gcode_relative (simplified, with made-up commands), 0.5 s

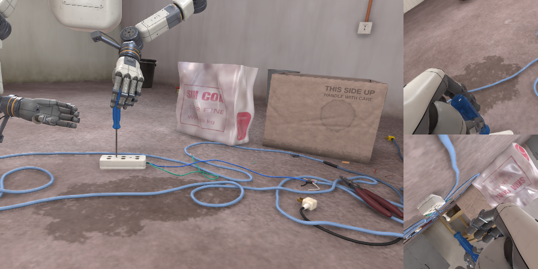R 391 -25 122, 74 67 3, -64 72 -28, 50, tips 15 14 124, 21 79 125, 4 79 125, -12 80 122, -27 82 109. L 433 118 189, 13 -24 -96, -98 -15 -9, 10, tips 17 -34 123, 21 -57 126, 4 -61 124, -13 -52 122, -28 -55 109. Camera 1246 157 329, -93 25 -26, 24 97 7

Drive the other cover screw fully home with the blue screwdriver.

T1 G91 G1 X0.0 Y0.1 Z0.0 A0.0 B0.0 C0.0 S49.9
T2 G91 G1 X0.1 Y-1.0 Z-0.3 A0.0 B-0.5 C-54.1 S0.5
